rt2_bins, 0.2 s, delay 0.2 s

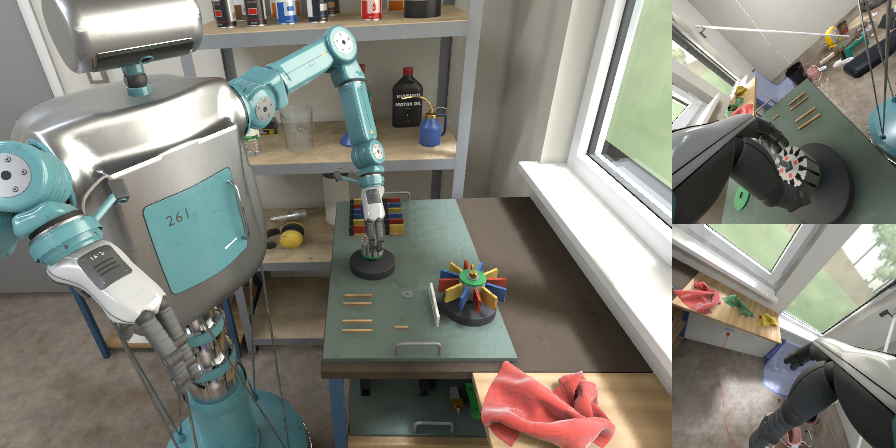R 390 -266 1178, 0 0 -100, 100 0 0, 96, tips 15 -12 123, 21 106 124, 4 106 125. L 261 401 905, 0 1 -100, -69 72 1, 65, tips 15 -6 124, 23 -87 125, 6 -87 125. Base. Camera 770 -412 1541, -52 68 -52, 81 58 -6

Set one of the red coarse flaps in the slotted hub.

0 128 128 128 128 128 128 0 128 128 128 128 128 128 128 128 128 128 128 143 126 128 128 80 128 128 128 128 128 128 128 128 128 128 128 128
